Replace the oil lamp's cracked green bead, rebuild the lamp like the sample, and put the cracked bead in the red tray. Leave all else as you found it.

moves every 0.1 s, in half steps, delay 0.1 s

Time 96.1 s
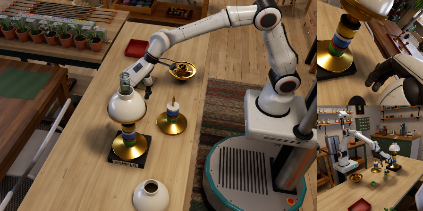C545 R482726489499600500414499448068t521522677i534611678m509611678r486558592l470556582e607632510

R587438484500492498500r500499502l500500502
R593444483500492498500l500500502
R595448483500494498500
R593450483499494496500l501499501
R591456484499492496500
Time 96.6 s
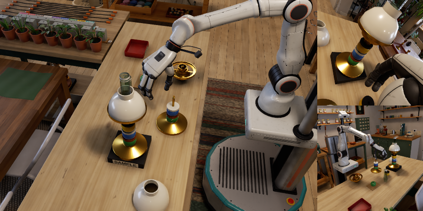C545 R506710485499600500418499443068t521522677i534611678m509611678r486557594l469556584e632625509

R583468485
R555500491499496496500
R524530497
R504530501
hold
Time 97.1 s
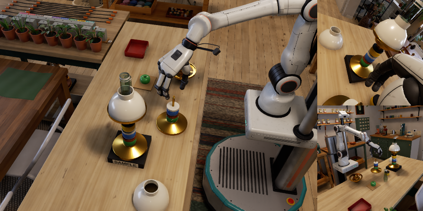C545 R518710483500600500419500441068t521522677i534611678m509611678r486557594l470555584e642624509

hold
R502502502
R502506502t500503500i500497500m500497500
R502522500t500504500i500498500m500498500
R502542500t500502500i500498500m500498500
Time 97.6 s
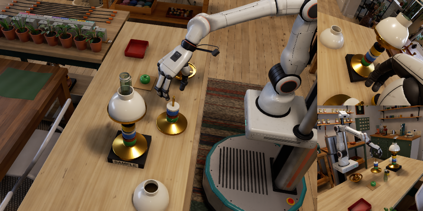C545 R518711483500600500419500441064t522524677i534609678m509609678r486557594l470555584e642624509

R502566502t500504500i500498500m500498500
R502580502t499500500i500499500m500499500
R502584502
R502576502t500499500
R502562502
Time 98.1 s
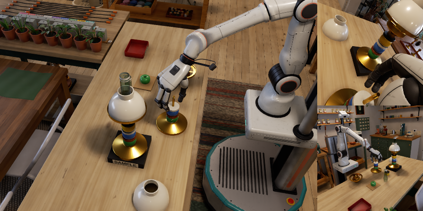C545 R518731483501600500419501441061t521525677i534608678m509608678r486557594l470555584e635624509

R502540502t500503500i500497500m500497500
R502520502t500505500i500495500m500495500
Rt500505500i500495500m500495500
Rt500505500i500495500m500495500
Rt500499500i500495500m500495500
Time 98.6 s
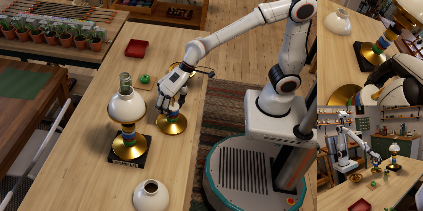C545 R518737483501600500419500441051t521529677i534602678m509602678r486557594l470555584e632625509

Rt500499500i500495500m500495500
Rt500504499i500499499m500499499
Rt501513498i499498499m500499499r500501497l500501497
Rt501518497i499496499m500496498r500500496l501500496
Ri499493499m500493498r500500496l501501496
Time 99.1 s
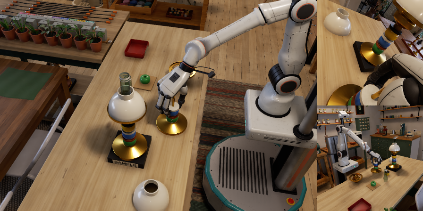C545 R518737483500600500419500441048t521531676i534601678m509601678r486557591l470556582e632625509

R500500500i499492499r500500496l501501496
R500496500m499492498r500500496
R500478502t501515497r500501496l500501497
R500456502r500501496l500501497
R502434502
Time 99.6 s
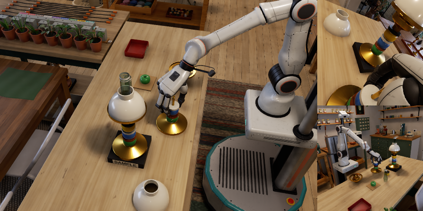C545 R518732483500600500419500441047t521531677i533600678m508600678r486558585l470557576e635624509

R502420502r499501496l500501497
R500418502500498500500
R500424502
R500434502m500493498r500502498l500501498
R503446506
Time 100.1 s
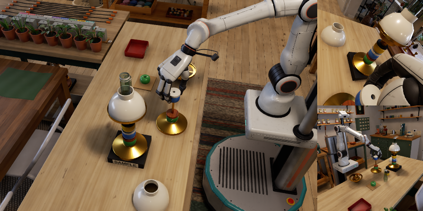C545 R518712483500600500420500440047t522531677i533600678m508600678r486559581l469559573e642624509

R509454519
R519460540500498500500r499502499
R533488564500494500500
R542522583500492500500
R542552585500492498500
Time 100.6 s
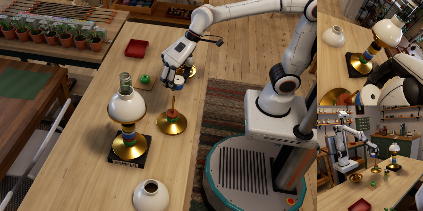C545 R524707496499600500422499437047t521531677i533600678m509600678r485561579l469559572e648623509

R536568576500494498500
R533580568500494498500
R531584562502494498500
R528590557502494498500
R525596549502494498500
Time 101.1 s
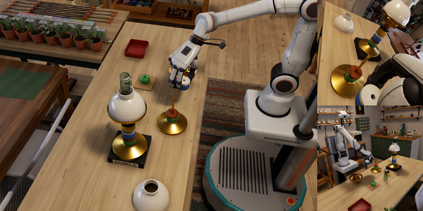C545 R533728514500600499426499433047t521531677i533600678m509600678r485561579l469559572e643623510

R519598536
R513600524
R508586511
R505570505
R504548501
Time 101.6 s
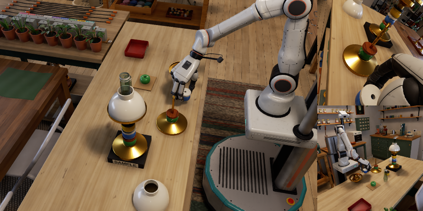C545 R536752520501600500427500432047t521531677i533600678m509600678r485561579l469559572e630625516

R502528500
R502510498
R502504500500500502500
hold
Rt500515497
